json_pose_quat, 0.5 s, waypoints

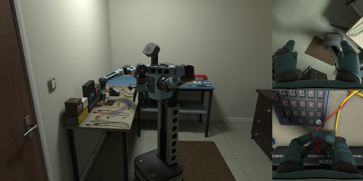R 389 -520 847, 7 -5 -100, 57 82 0, 0, tips 19 -4 128, 19 6 128, -19 15 131, -19 -14 131. L 410 369 1136, 0 0 -100, -1 -100 0, 112, tips 19 66 131, 19 -66 131, -19 -66 131, -19 66 131. Base. Camera 977 1369 1600, -44 -84 -31, -88 47 -1
{"right": {"position": [0.389, -0.520, 0.847], "rotation": [0.040, 0.297, 0.954, -0.013], "gripper": 0.000, "thumb": [0.019, -0.004, 0.128], "index": [0.019, 0.006, 0.128], "middle": [-0.019, 0.015, 0.131], "ring": [-0.019, -0.014, 0.131]}, "left": {"position": [0.410, 0.369, 1.136], "rotation": [0.001, -1.000, 0.005, -0.001], "gripper": 0.112, "thumb": [0.019, 0.066, 0.131], "index": [0.019, -0.066, 0.131], "middle": [-0.019, -0.066, 0.131], "ring": [-0.019, 0.066, 0.131]}, "base": [0.000, 0.000, 0.000]}

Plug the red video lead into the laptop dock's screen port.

{"right": {"position": [0.387, -0.525, 0.835], "rotation": [0.042, 0.301, 0.953, -0.015], "thumb": [0.018, 0.021, 0.109], "index": [0.019, -0.032, 0.094], "middle": [-0.019, -0.032, 0.092], "ring": [-0.019, 0.031, 0.093]}, "left": {"position": [0.409, 0.368, 1.135], "rotation": [0.002, -1.000, 0.007, -0.002]}}
